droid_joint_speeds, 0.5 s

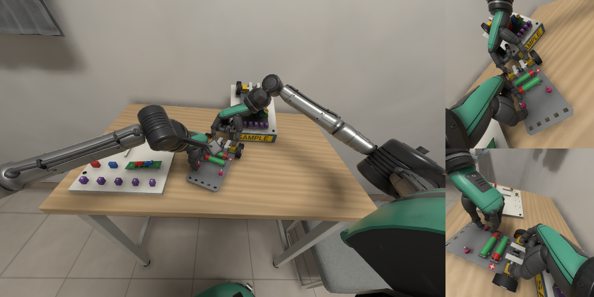R joints 59 60 -42 94 100 -72 -17, 522 -229 901, -24 23 -94, 70 71 0, 37, tips 16 11 124, 15 83 125, 6 43 75, -10 40 66, -21 39 59. L joints 86 19 -82 103 54 -66 42, 468 -121 884, -1 -2 -100, -71 71 -1, 13, tips 15 -27 124, 15 -66 125, 6 -43 72, -10 -40 64, -21 -38 58. Torso joints 201. Base. Head -24 34. Camera 155 -35 1253, 64 -34 -69, -40 -91 7

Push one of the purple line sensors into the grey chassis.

[0.00, 0.00, 0.00, 0.00, 0.00, 0.00, 0.00, 0.64, 0.000, 0.000, 0.000, 0.002, -0.001, 0.002, 0.000, 0.000, 0.000, 0.000, 0.000, 0.000, 0.000, 0.000, 0.000, 0.14, 0.27, 0.17, 0.19, 0.24, -0.16, -0.04, 0.87, 0.000, 0.000, 0.000, 0.000, 0.000, 0.000, 0.000, 0.000, 0.003, 0.000, 0.000, 0.003, -0.001, 0.000, 0.004, 0.002, 0.000, 0.000, 0.000, 0.00, 0.00]
